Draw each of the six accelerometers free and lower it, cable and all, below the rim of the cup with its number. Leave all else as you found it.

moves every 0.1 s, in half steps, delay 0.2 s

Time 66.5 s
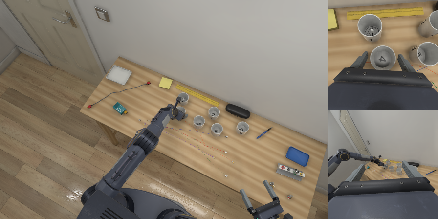C565 R582775290465507593591526532110e547715237 L514866417535584542577500436088e470767336

L499496498500500500497
hold
L499498498500500500497
L497498499
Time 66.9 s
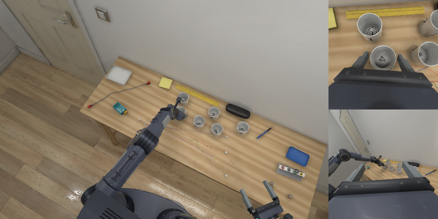C565 R582775290465507593591526532110e547715237 L514866417535584542577500436085e470767336

L497498499500500500497
hold
L499498498500500500497
hold
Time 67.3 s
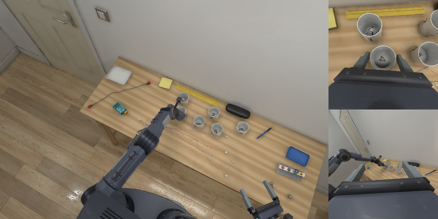C565 R582775290465507593591526532110e547715237 L514866417535584542577500436079e470767336

L497498499500500500497
hold
L496500498500500500497
hold
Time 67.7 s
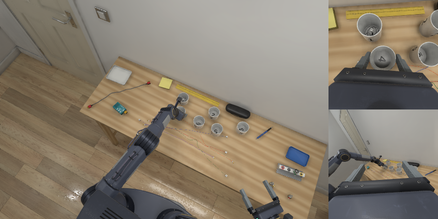C565 R582775290465507593591526532110e547715237 L514866417535584542577500436073e471767336

L499498498502500499497
hold
L497498499499500498497
hold
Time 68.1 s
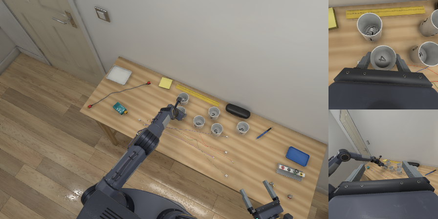C565 R582775290465507593591526532110e547715237 L514866417535584542577500436069e471767336

hold
hold
L500488500
L503480501
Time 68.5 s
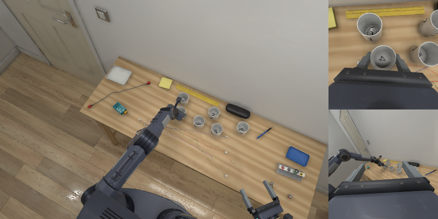C565 R582775290465507593591526532110e547715237 L514866417535584541577499436068e470767337

L512482504
L520490509
L523500511
L522506510
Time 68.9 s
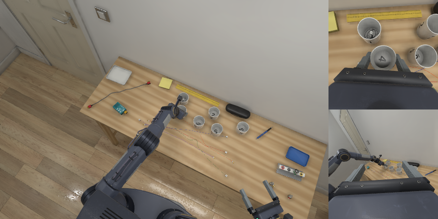C565 R582775290465507593591526532110e547715237 L516864418535584542577499436068e471767336

L515510505
L506510501
L500508500
L497504499502500499520
